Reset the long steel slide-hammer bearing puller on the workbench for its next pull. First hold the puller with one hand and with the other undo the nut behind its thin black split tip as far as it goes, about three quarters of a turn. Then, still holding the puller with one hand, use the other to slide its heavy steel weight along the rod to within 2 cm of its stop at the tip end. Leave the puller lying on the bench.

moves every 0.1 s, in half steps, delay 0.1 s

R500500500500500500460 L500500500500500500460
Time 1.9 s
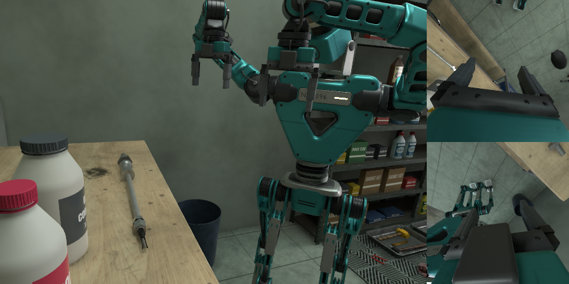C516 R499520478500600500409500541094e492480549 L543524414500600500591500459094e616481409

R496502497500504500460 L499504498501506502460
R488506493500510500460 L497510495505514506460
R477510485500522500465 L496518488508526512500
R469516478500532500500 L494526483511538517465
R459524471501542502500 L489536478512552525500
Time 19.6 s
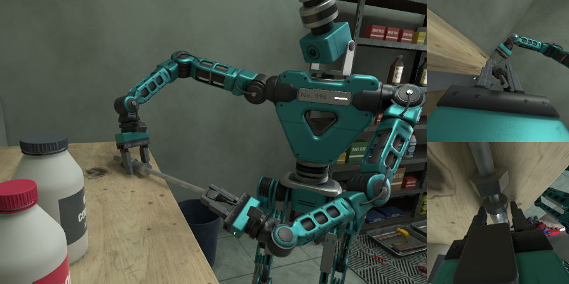C516 R444591469521596482566500575055e472505533 L501583421416470545554449567028e610577428

hold
R500500500500500500460
R500500500500500500460
R499500503500500500460
R501500502500500500460
R499500498500500500460e500494496
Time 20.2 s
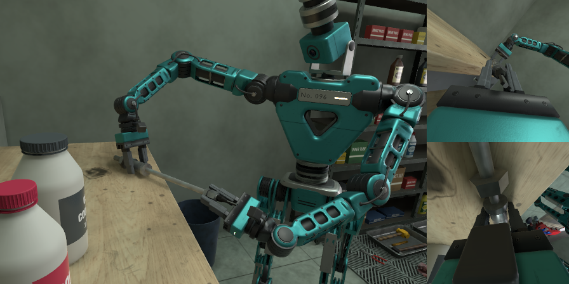C516 R444591469521596482566500575041e472505533 L501583421416470545554449567028e610577428

hold
hold
hold
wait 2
L497498499
hold
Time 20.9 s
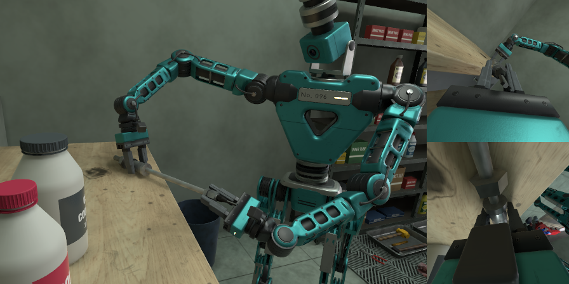C516 R444591469521596482566500575041e472504532 L500583421416470545554449567028e610577428

hold
hold
R509498491
R522498480
R537496466
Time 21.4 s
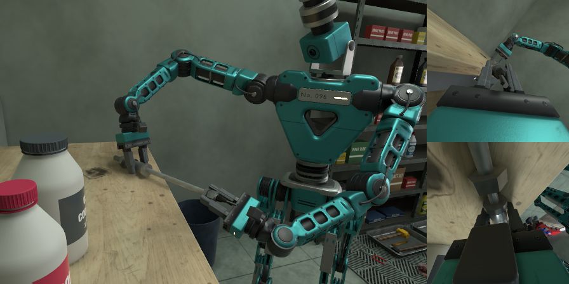C516 R447591467521596482566500575041e472504531 L500583420416470545554449567028e609577427

R549494455
R562492445
R567492438
R571490436
R571490436
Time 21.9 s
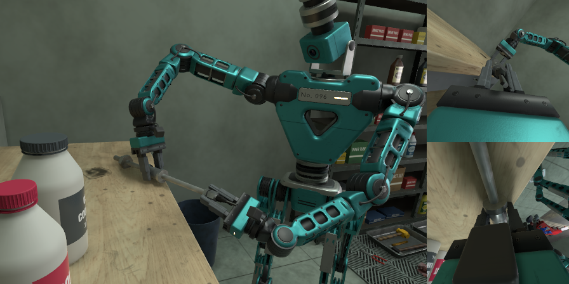C516 R464590453520596483566500575041e471498522 L500583420416470544553448567028e609577427

R571488436e507466438
R569488437e510466435
R565488441 L500498500
R558488447
R548484456
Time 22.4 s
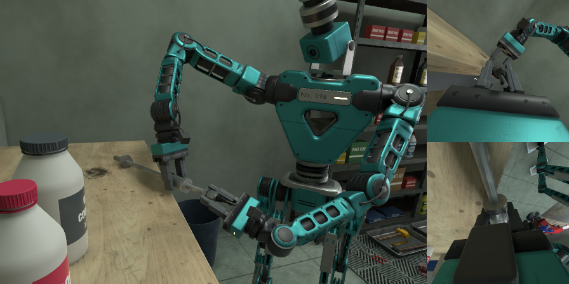C516 R482589436520596483566500575041e474490504 L500583420415470544553448567028e610577427

R537484466
R526486476
R519488484
R510488493
hold
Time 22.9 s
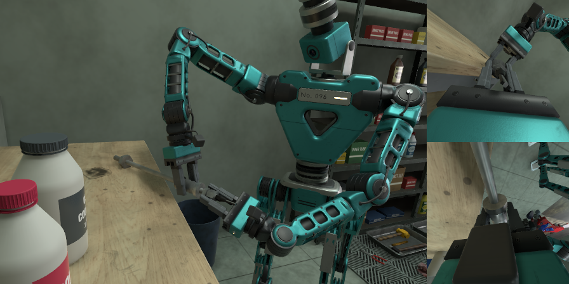C516 R489588430521596482566500575041e476488497 L500582420416470544554449567028e610577427

hold
L503502501500500500513
R500490500
hold
hold
L504500498500500500504
